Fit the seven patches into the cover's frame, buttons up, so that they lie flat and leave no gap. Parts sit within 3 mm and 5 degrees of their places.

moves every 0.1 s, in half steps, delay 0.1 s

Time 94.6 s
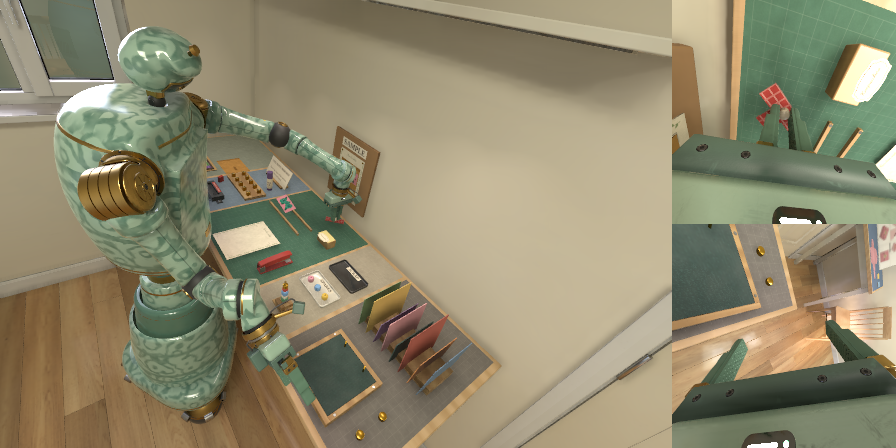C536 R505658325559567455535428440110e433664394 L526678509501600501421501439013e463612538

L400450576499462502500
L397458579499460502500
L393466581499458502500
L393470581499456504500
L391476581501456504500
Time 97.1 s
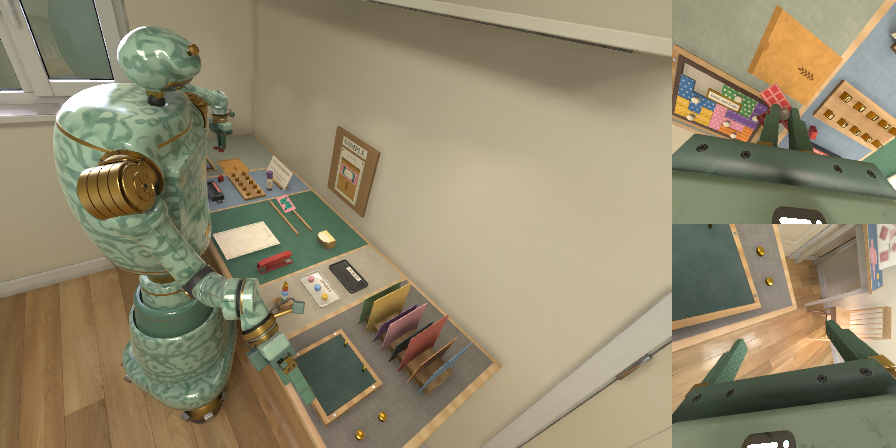C536 R505657325560567455535428440110e433663394 L384666606501600499583499445013e338585558

L388532563501460502500e494528495
L393540562502462501500e501536502
L403546559502464501500e509544510
L424552546502472501500
L447552533502482501500
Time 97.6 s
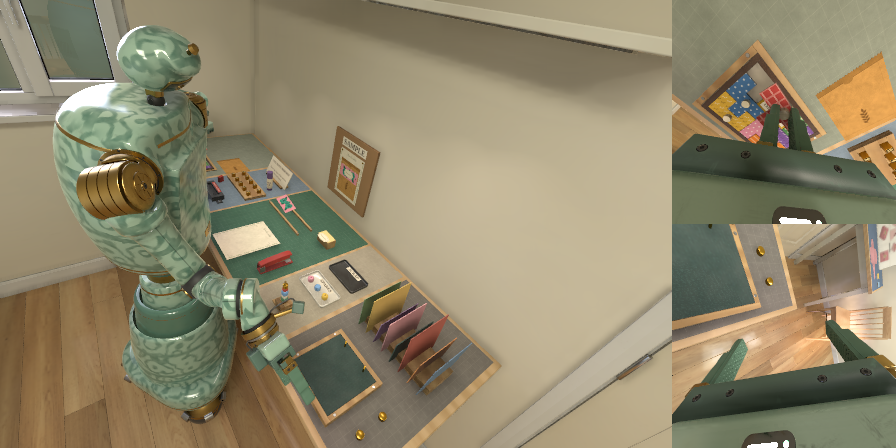C536 R505657325559567455535428440110e433663394 L356677622501600499597499477013e337594557

L474544518501490502500
L492530509501496502500
L501514504
hold
hold
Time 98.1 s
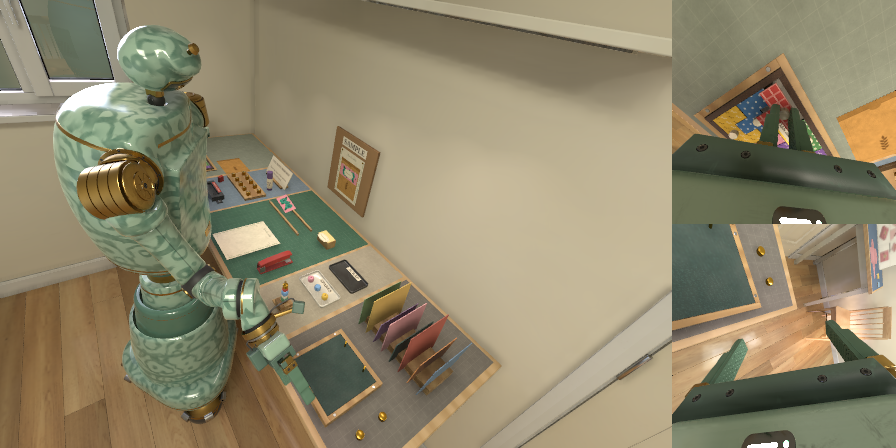C536 R505657326559567455535428440110e433663394 L351685625500600500599500483013e340601560

hold
L502500499
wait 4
L500506500
L500512500
L500514500
L500514500
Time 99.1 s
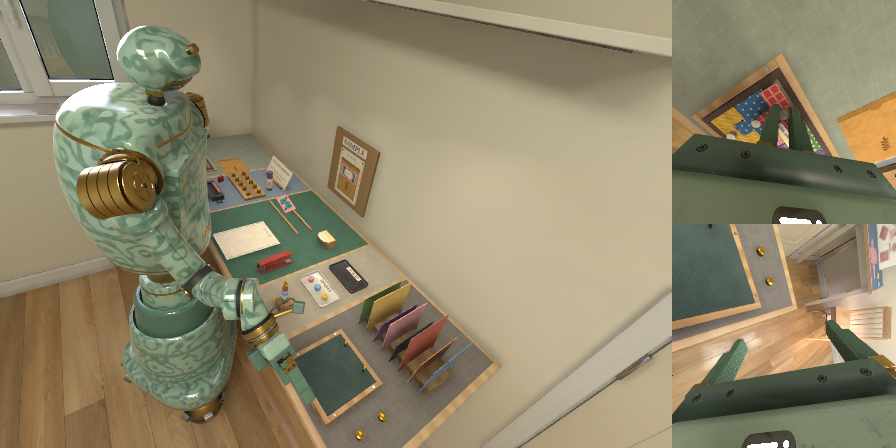C536 R505657326559567455535428440110e433663394 L351687625500600500599499483013e341602560

L500512500
L500510500
L500508500
L498506499
L498504499
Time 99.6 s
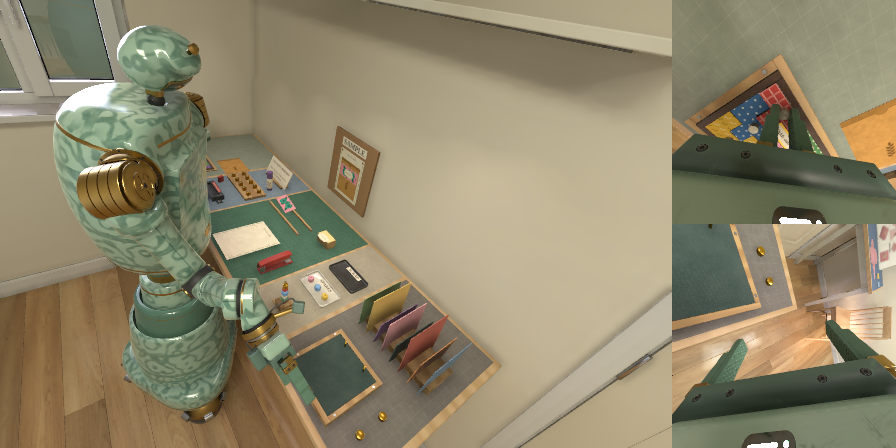C536 R505657326559567455535428440110e433663394 L351690625500600500599500483013e342604560

L500504500
hold
hold
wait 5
L499498498
hold
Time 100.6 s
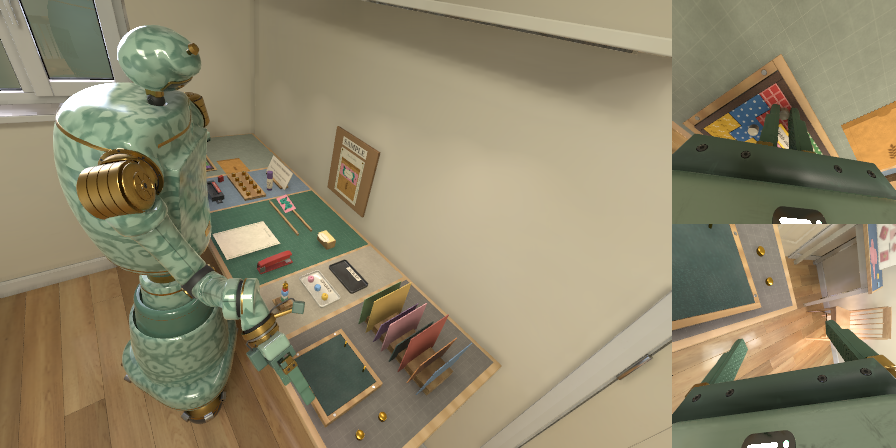C536 R505657326559567455535428440110e433663394 L351691625500600500599500483013e342605561

hold
L500500500
hold
L500500500500500500510
L500500500500500500505
L500496500
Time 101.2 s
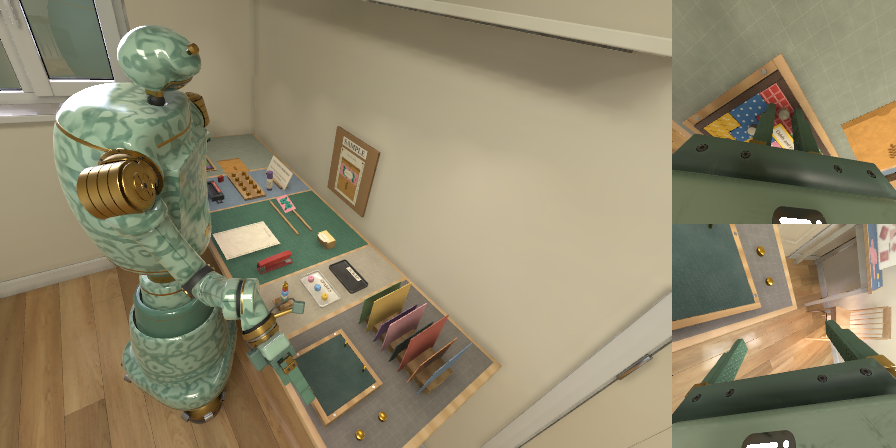C536 R505657326559567455535428440110e433663394 L351691625500600500599500483020e342605560

L500486500500500500503
L501470496500500500540
L499444482500500500540
L500422465500500500540
L498414440500500500540
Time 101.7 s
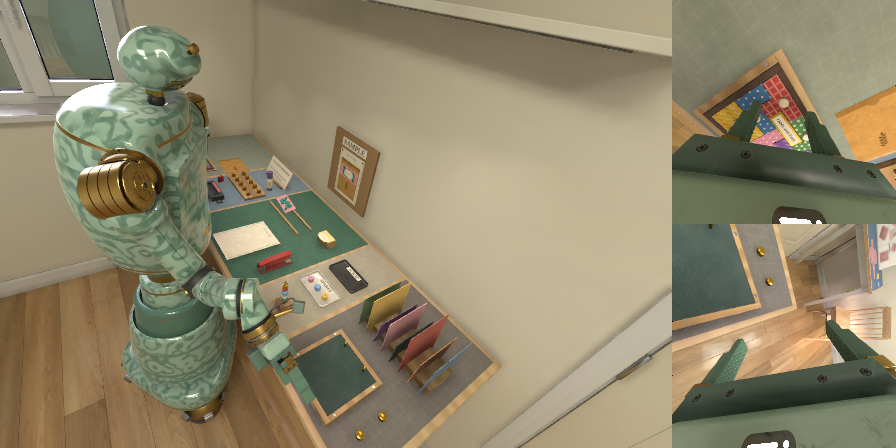C536 R505657326559567455535428440110e433663394 L351682623500600500599500483075e339600559

L498418423500500500520e461396447
L498432423e483376457
L501448433e517364480
L500466452e532390496
L498480471e530428503
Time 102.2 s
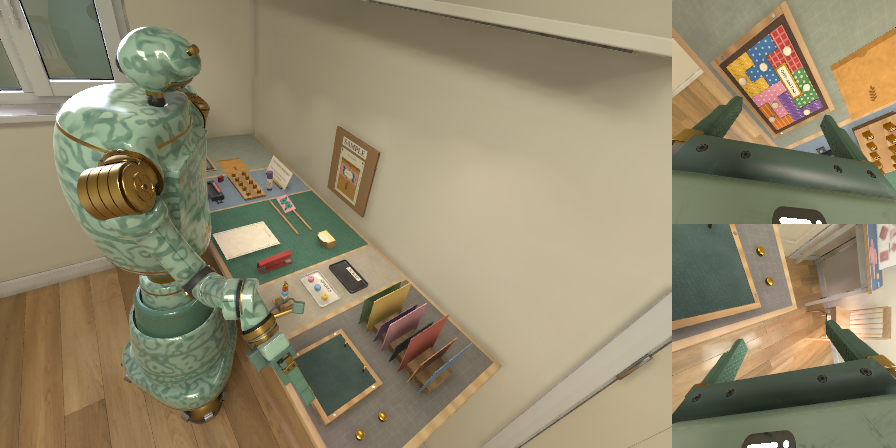C536 R505657325559567455535428440110e433664394 L351664605499600501599501483109e333572548

L498492486e516466504
L498498494e507490502
Le502500501
hold
hold
